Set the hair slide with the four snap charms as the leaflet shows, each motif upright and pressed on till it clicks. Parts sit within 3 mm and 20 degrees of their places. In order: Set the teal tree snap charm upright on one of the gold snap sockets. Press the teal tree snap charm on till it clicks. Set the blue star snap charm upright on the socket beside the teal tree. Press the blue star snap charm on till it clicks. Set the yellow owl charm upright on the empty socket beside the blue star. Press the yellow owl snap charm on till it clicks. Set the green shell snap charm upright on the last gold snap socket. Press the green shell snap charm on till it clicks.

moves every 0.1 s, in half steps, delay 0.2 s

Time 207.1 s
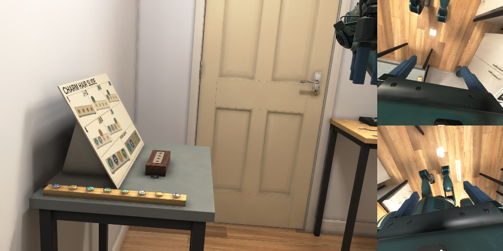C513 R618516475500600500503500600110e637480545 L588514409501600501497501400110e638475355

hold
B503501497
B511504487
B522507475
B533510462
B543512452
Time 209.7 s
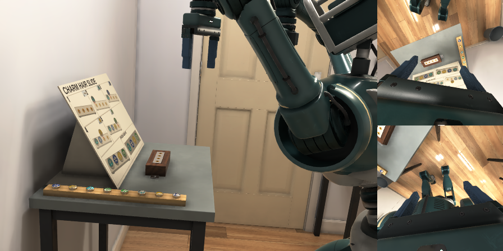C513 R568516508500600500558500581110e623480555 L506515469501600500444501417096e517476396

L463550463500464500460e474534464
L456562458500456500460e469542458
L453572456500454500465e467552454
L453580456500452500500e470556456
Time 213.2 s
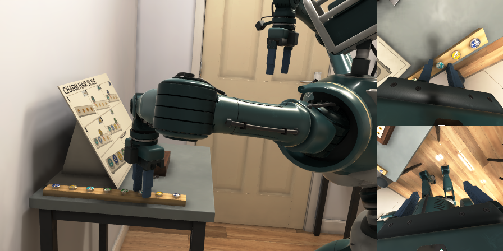C513 R568516508500600500558500581110e623480555 L476592439500600500562500422034e499523369

hold
hold
hold
hold
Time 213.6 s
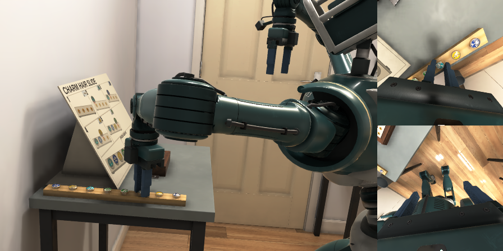C513 R568516508500600500558500581110e623480555 L476592439500600500562500422019e499523369

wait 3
L500488500
L500474503
L503458517500492500500
L505452534500482500500
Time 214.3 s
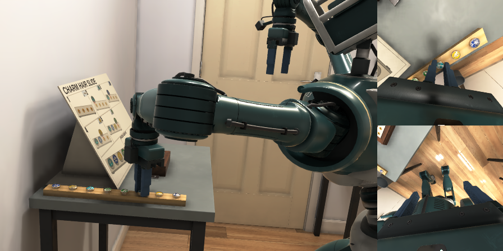C513 R568516508500600500558500581110e623480555 L476591439500600500562500422018e499523369

L507460558500470500500
L508474578500458500500e477460572
L509486596501450498500
L510494604501446498500
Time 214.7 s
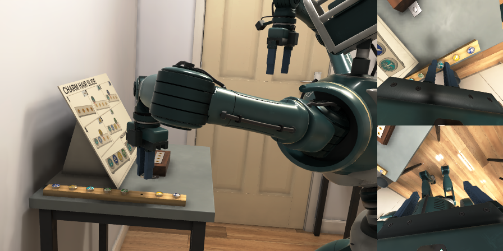C513 R568516508500600500558500581110e623480555 L477581449500600500575500433018e495516379

L512500608502444501500
L513504604502446501500
L511506593502452501500
L509510576502460501500e500492577
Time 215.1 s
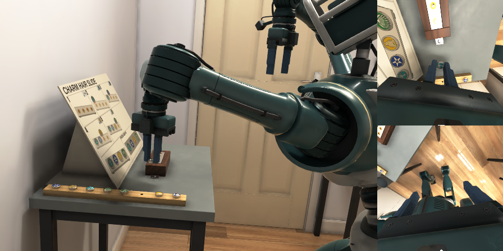C513 R568516508500600500558500581110e623480555 L479580471500600499595500469018e491512402

L507508552503472500500
L502506531502482501500
L501504513
L500502503500498500500
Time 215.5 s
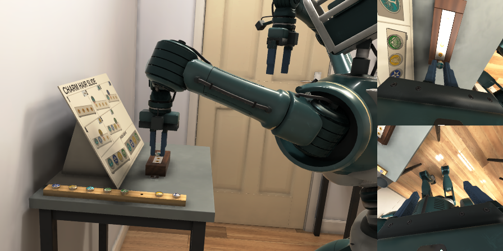C513 R568516508500600500558500581110e623480555 L481581486500600500600500495018e491511414

hold
L500500500
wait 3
L499506504
L497510508
L497514508
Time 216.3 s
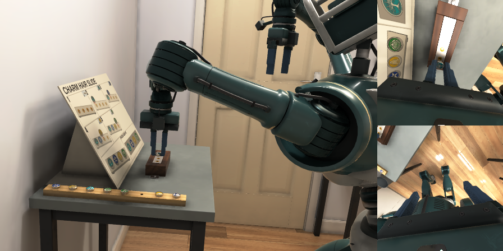C513 R568516508500600500558500581110e623480555 L481582487500600500600500497018e491511414

L499514504
L499514502
L500512500
L500510500
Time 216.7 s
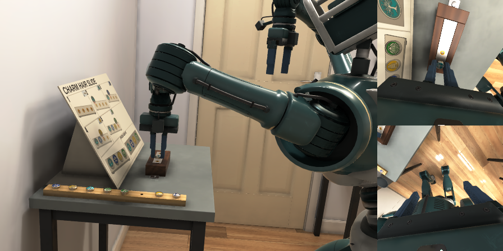C513 R568516508500600500558500581110e623480555 L481585488500600500600500497018e491512416

L500508500
hold
L500504500
hold
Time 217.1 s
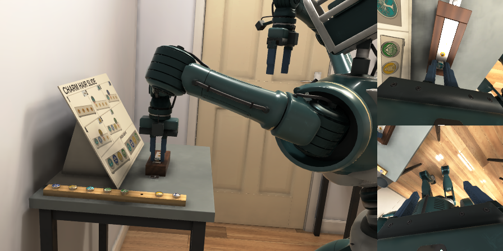C513 R568516508500600500558500581110e623480555 L481587488500600500600500497018e491513417

hold
L500504500500500500510
L500504500500500500509
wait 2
L500492500
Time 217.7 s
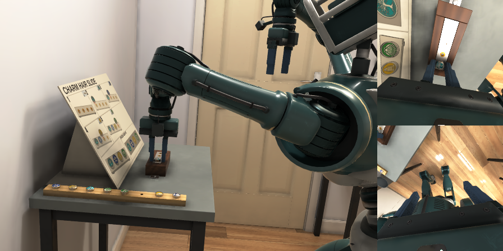C513 R568516508500600500558500581110e623480555 L481587488500600500600500497027e491513417

L500480500
L500478500500500500486
L500488500
hold
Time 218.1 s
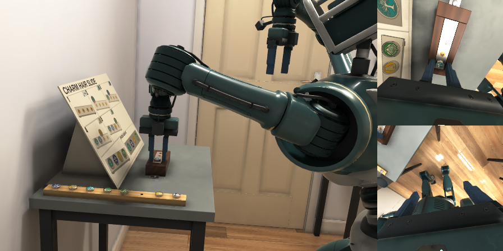C513 R568516508500600500558500581110e623480555 L481585488500600500600500497023e491512416

hold
L500504500
L501510498
L501516498
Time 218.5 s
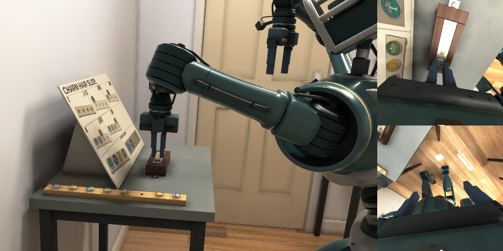C513 R568516508500600500558500581110e623480555 L481584488500600500600500497013e491512416

L500518500
L500518500
L500522500
L498524499
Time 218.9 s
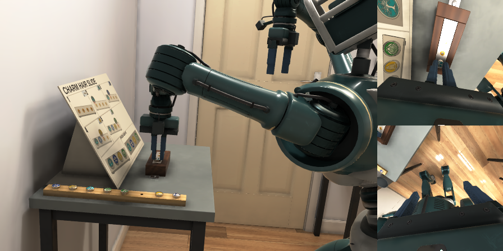C513 R568516508500600500558500581110e623480555 L481586488499600500600501497013e491513416

hold
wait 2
L500502500
L500482497
L496470485503498500500
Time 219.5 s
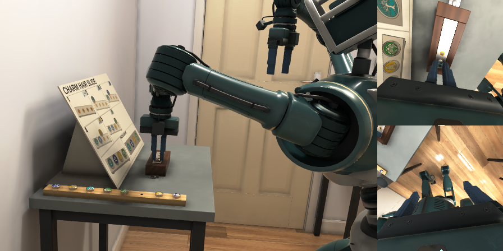C513 R568516508500600500558500581110e623480555 L481586488499600500600501497013e491513416

L493468465507498500521
L487480441513496499500e502492420
L478488422516494499500
L471494404517492500500
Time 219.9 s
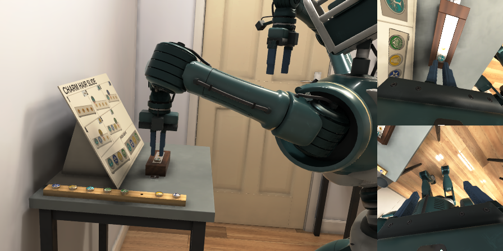C513 R568516508500600500558500581110e623480555 L480580483500600504600500498022e491511405

L463496398520492500500
L454498397520492500500
L443498401520492500500
L432500410519492501500e535534419
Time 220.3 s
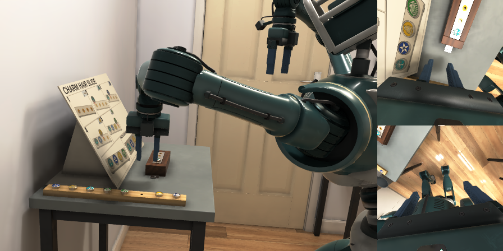C513 R568516508500600500558500581110e623480555 L474579465499599516600500504034e494515385

L419500421519492501500
L408498440519492501500
L398500457520492503500
L388502480520492503500
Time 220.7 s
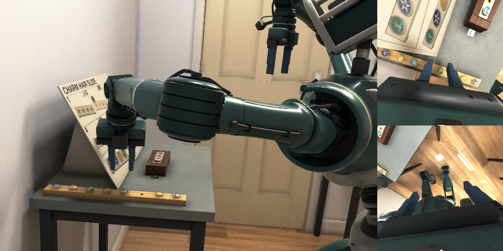C513 R568516508500600500558500581110e623480555 L457579443497594533599500510034e502525364

L387506499520492503500
L399512513518494503500
L419516520515494503500
L444516519509496504500
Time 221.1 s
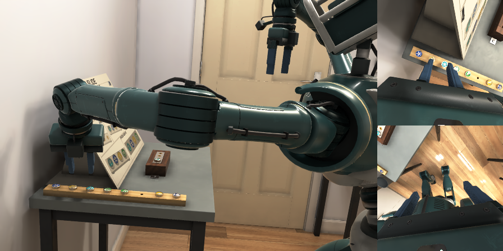C513 R568516508500600500558500581110e623480555 L433580439493588547599499516034e497526372

L468512514505498504500
L486506509503498502500
hold
hold
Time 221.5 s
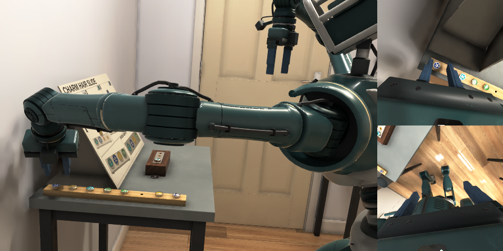C513 R568516508500600500558500581110e623480555 L422583442490585552598500519034e493528379

hold
hold
L500510500
L498518499
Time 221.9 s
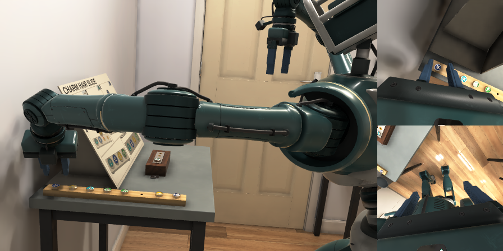C513 R568516508500600500558500581110e623480555 L422583443490585552598500519034e493528379

L498524499500502500500e494504508
L497526500e497502508
L497524500
L501518498
